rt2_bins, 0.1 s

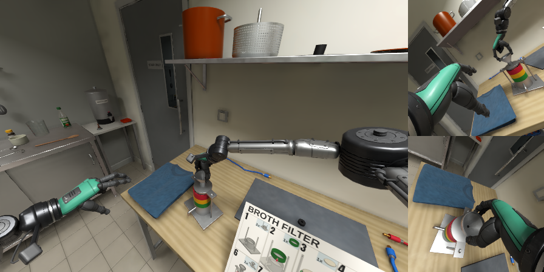R 554 -62 247, -1 2 -100, 95 33 -1, 63, tips 15 8 124, 24 86 125, 6 85 125, -10 43 56, -22 42 50. L 449 250 285, 48 -47 -74, -52 53 -67, 96, tips 15 12 123, 24 -105 124, 6 -106 125, -10 -40 66, -21 -39 60. Base. Camera 92 -11 683, 88 -11 -46, -12 -99 0

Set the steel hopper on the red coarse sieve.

0 129 128 128 128 128 128 129 128 128 128 128 128 128 128 128 128 128 128 128 128 128 128 128 128 128 128 128 128 0 128 128 128 128 128 128 128 128 128 128 128 128 128 128 128 128 128 128
